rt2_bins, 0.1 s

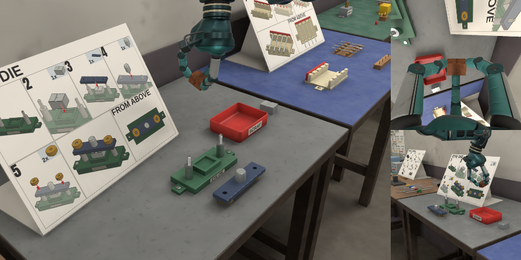R 593 36 159, 34 2 -94, 90 -31 32, 35, tips 0 -28 153, 26 15 153, -16 9 150. Base. Camera -129 558 549, 70 -49 -52, -57 -82 0

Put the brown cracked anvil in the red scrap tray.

0 129 124 130 132 128 114 220 128 128 128 128 128 128 128 128 128 128 128 128
